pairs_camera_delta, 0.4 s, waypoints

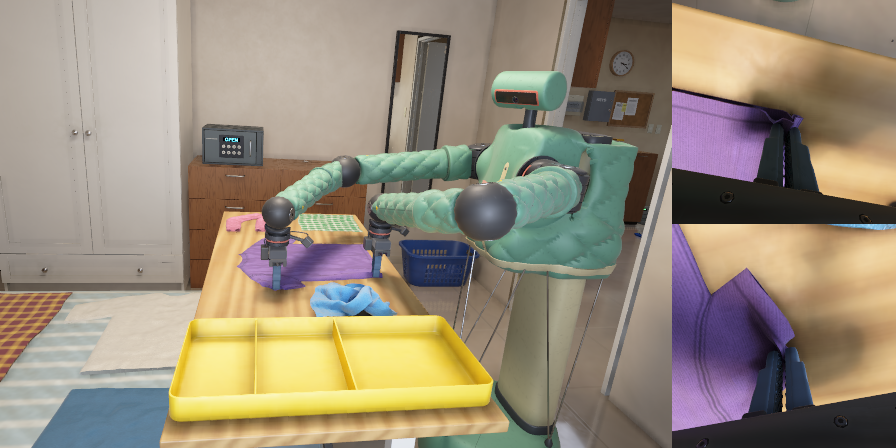R -168 169 1291, -6 96 27, 16 28 -95, 5. L 123 151 1426, -7 96 28, 15 29 -95, 4. Base. Camera 546, 7 -96 -28

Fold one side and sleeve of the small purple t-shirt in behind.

R: position x=+1 y=-19 z=-3 rotation rx=+0.1 ry=+0.0 rz=-0.1 grip=-1 | L: position x=+0 y=-6 z=-1 rotation rx=+0.1 ry=+0.0 rz=-0.1 | base forward=+0 left=+0 turn_left=+0.0
